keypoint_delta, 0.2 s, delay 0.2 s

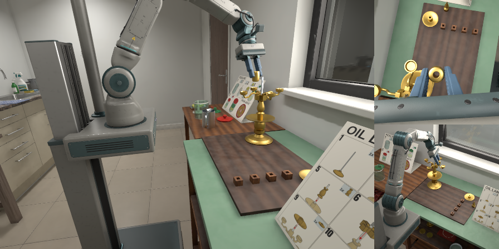R 272 77 804, 16 91 -39, -93 0 -38, 28. Base. Camera 422, -2 32 95, 100 6 0

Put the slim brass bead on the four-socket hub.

R534486570509500526572500532 B500500500
